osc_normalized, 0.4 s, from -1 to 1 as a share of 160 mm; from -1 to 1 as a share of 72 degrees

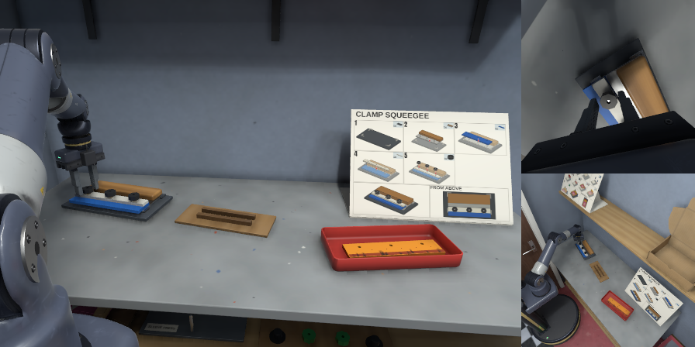R 646 259 55, -1 0 -100, 90 -44 -1, 38. Base. Camera -174 -291 458, 92 7 -38, 8 -100 1

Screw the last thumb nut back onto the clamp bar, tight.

[-0.159, -0.140, 0.327, -0.007, -0.006, -0.001, -0.09, 0.000, 0.000, 0.000]
